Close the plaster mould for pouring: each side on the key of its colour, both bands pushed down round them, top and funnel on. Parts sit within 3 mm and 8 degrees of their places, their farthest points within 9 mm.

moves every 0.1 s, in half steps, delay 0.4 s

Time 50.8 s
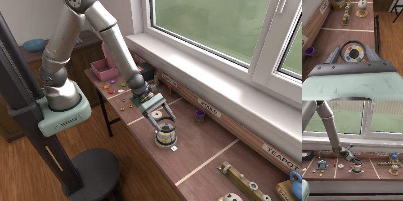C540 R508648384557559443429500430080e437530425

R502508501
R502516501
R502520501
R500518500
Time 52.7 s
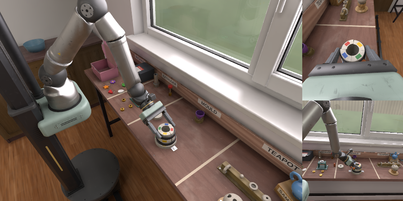C540 R508657384557558442428500430080e446538423

hold
R499494502
R499468502503498503500
R497446510505494506479
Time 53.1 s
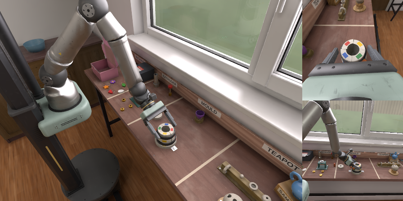C540 R508658384554559440426500433093e446538424

R490450541508490507500
R484468575510488509500
R478502594509486511500
R476534599509486511500
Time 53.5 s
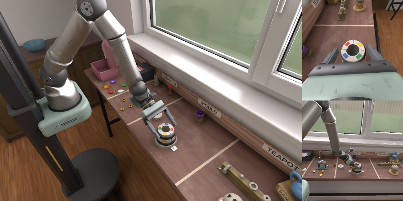C540 R508653384554561441426500432093e440533425

R477552598509486511500
R477554591509486511500
R481550578510488509500
R485542562508492509500
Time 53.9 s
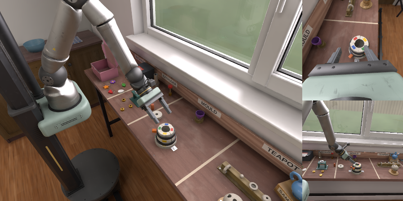C540 R504650401554569451433500425072e434528431

R490524533
hold
R500500500
hold
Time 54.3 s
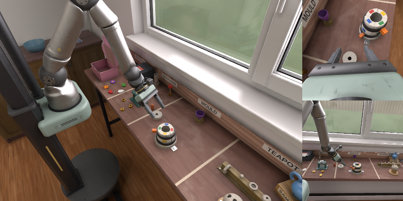C540 R499661420553576461441500419072e439532436

R500504500500498500500
R500522500
R500538500
R500532500
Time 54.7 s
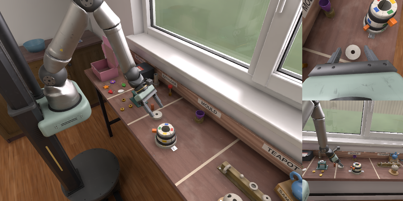C540 R498663423552577462441500419072e440532437

R500514500
R500504500
R500502500
hold
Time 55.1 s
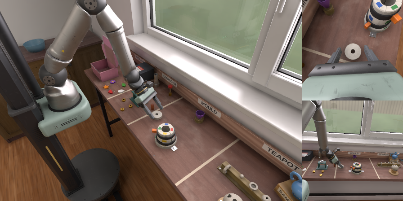C540 R498668422552577463442500419072e445536436

R500500500500500500460
R500500500500500500460
R500500500500500500460
R500500500500500500490
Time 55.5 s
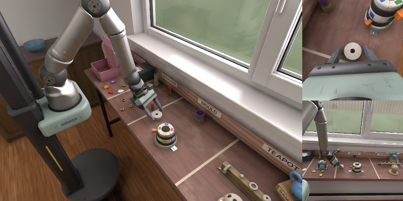C540 R498669422552577463442500418072e446537436

R500496500500500500490
R501476496500502500490
R504456487500504500500
R508442465500506500500
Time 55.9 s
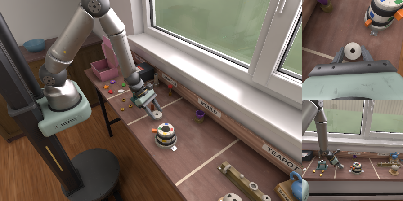C540 R498669422552577463442500418053e446537436

R513438443500508500500
R517440430500508500500
R519444424500510500500
R517450422500510500500
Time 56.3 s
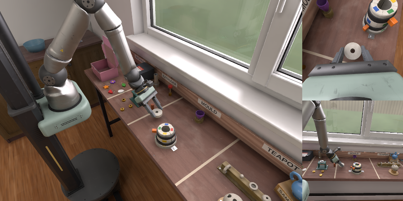C540 R499661419551577461440500420053e438531435

R520456420500508500500
R521464416500508500500
R520476418498508499500
R513504441498508499500
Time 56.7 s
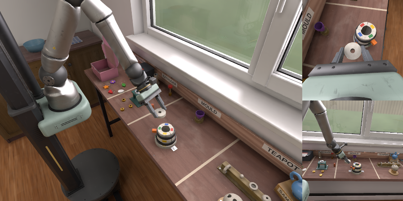C540 R503648402548577458434500425053e430525431

R507528469500506500500
R504522487
hold
hold
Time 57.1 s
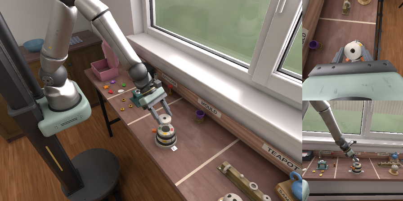C540 R507644386546577455430500429053e430525428

R497512503
R498520501501502498500
R500518500
R500512500500500500500
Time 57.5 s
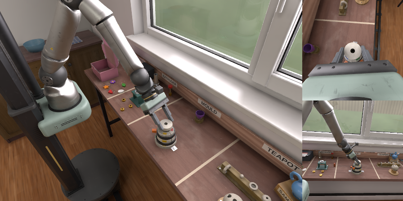C540 R508647384545577454429500430053e433527426

R499510502
R499510502
R500506500
R500502500
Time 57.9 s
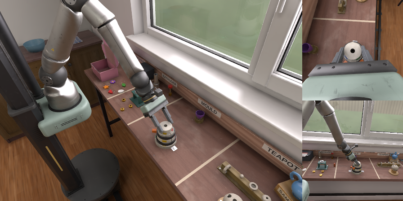C540 R507651384545576454429500430053e435529425

hold
hold
R500502500500500500514
hold
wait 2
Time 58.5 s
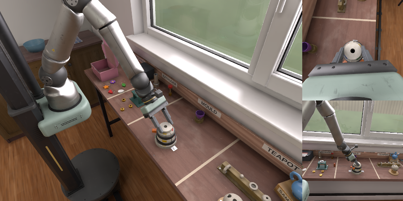C540 R507652384545576454429500430053e436529424

R504486501500498500500
R509464505499492498500
R530460519495484494491
R559476539492478491500
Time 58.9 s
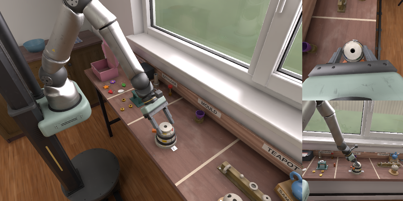C540 R507652384545576454429500430067e436530424

R580496553492474491500
R585508557493474489500
R584514554493474489500
R583520556495474490500
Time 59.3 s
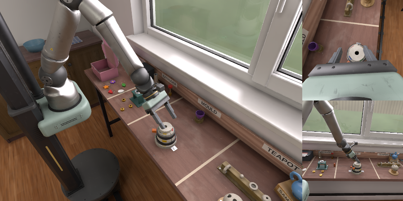C540 R514645389553573457437500422058e434528426

R583524556495474488500
R581526556496472486500
R573524549497474489500
R561520541497480491500
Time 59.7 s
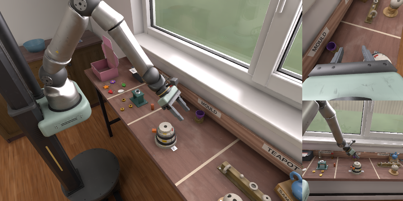C540 R533648401566567465454500411058e443535425

R539514529498486493500
R516506511
R502500501
hold
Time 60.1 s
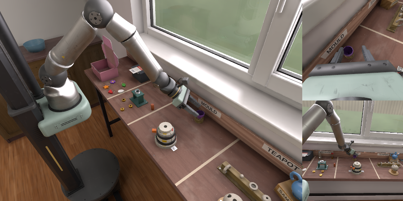C540 R548653411576561475469500405058e451543422

hold
R500512500
R500526500
R501530498
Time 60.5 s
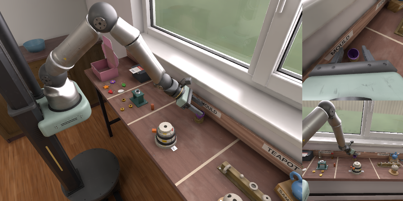C540 R552654414578559478473500404058e454546421

R501526498
R500518500
R500512500
R500504500
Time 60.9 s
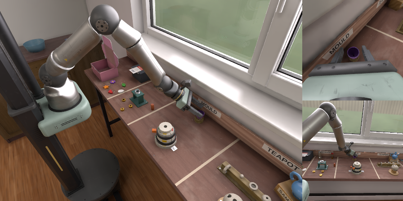C540 R552659414578559479473500404058e456549420

hold
R500500500500500500460
R500500500500500500460
R500500500500500500460
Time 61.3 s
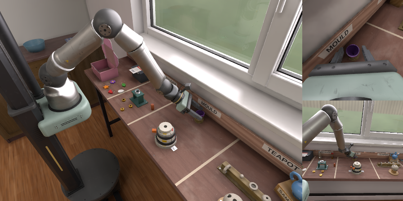C540 R552662414578559478473500404058e457551419

R500500500500500500490
R500498500500500500490
R500492500500500500490
R500482500
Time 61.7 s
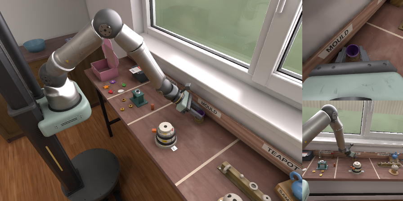C540 R552662414578559478473500404039e457551419

R500470500
R496464499
R481464488500506500500
R464468475500512500500
R445466461500518500500
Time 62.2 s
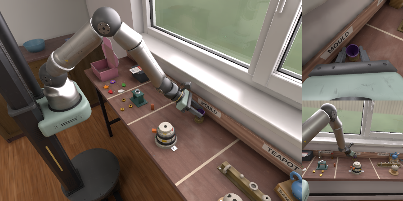C540 R552658414578559479473500404039e455548420

R431464452500524500500
R426464448500528500500
R424466448500528500500
R422466445499526502500
